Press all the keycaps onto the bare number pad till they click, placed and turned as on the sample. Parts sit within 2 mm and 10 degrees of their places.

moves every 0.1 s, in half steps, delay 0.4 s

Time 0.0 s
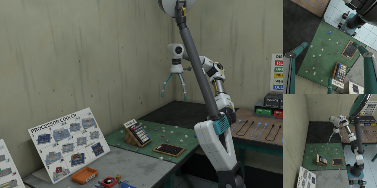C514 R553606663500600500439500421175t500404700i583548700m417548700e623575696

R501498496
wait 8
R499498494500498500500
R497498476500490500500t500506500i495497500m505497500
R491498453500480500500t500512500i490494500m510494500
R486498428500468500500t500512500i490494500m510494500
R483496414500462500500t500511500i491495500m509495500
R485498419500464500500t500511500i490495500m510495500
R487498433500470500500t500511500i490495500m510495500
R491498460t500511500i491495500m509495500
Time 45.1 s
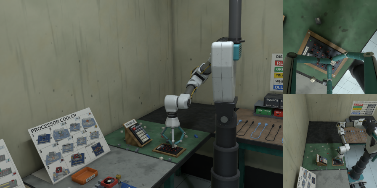C514 R538676613500600500581499441010t500496666i514507668m487506668e593580682

R502508496
R500508497
R500506497
R500504497
R500502497
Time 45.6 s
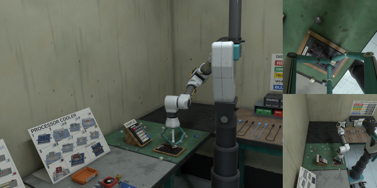C514 R538677613501600499582499442010t500496666i514507668m487506668e593580682

hold
hold
hold
hold
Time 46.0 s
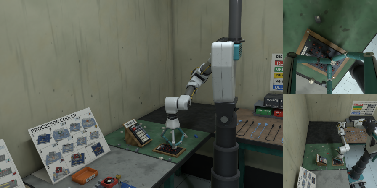C514 R538678613501600499582499443010t500496666i514507667m487506668e593580682

Rt500496500i498500499m502500498
Rt500490501i500501500m500502499
Rt500487501i501502500m498503499
Rt500490501i502502500
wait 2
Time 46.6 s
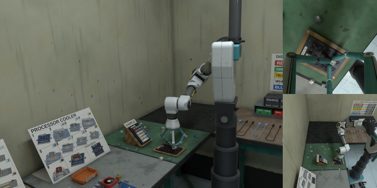C514 R538678613500600499582499443013t500492667i514507668m487507667e593581681

R500494497
R503490497
R506488495
R509490495
R507492493
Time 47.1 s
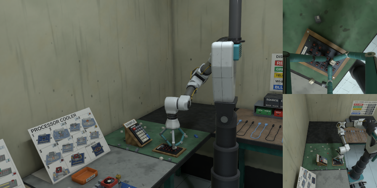C514 R538678613500600499582499443023t500482668i516509668m485509667e593581681

hold
hold
hold
R504498496t500503500i497499500m502499501
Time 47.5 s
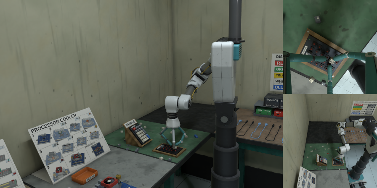C514 R539677613500600499582499443023t500482668i516509668m485509667e593580682

R507498493t500505500i495498500m504497501
R507500493t500505500i496497500m504497500
Rt500505500i496497500m505497500
R502502496t500505500i496497500m505497500
Rt500505500i495498500
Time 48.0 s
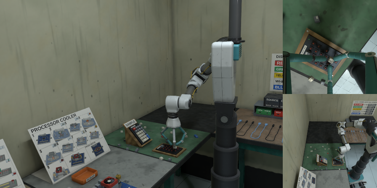C514 R540676612500600499582499443020t500484668i514509668m486509668e594580682

R501506499t500505500i495498500m505497500
R501510499t500505500i496498500m505497500
R501512499t500505500i496497500
R504516496t500502499i498498498m503499498
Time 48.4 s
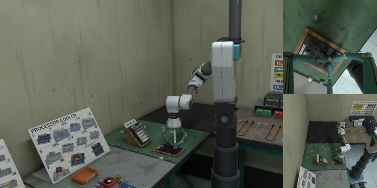C514 R540677612500600499582499443007t500491668i509505668m492505668e594581682

R504516496t500504497i494496496m506497496
Rt500506496i492495494m508495494
R503508497i491495496m508495496
R504500499
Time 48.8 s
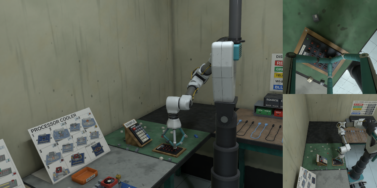C514 R540677612500600499582500443000t500495667i506504668m495503668e594581681

R504492499
R504486499
hold
hold
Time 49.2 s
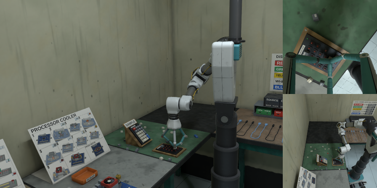C514 R540678612500600499582500443000t500496665i505503666m495503666e594581681

hold
hold
R504488516501504501500t500503498i495497497m506497496
R507482540501508501500t500493500i504502499m496502499
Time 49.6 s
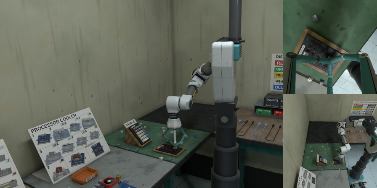C514 R541677612500600499582499443000t500495666i504503667m495503667e594581682

R511482577500516500500t500485501i515508500m486508500e552448539
R516490605500522500500t500481502i518510501m482510501
R518496622500526500500t500485501
R519498629500528500500
R519498632500528500500
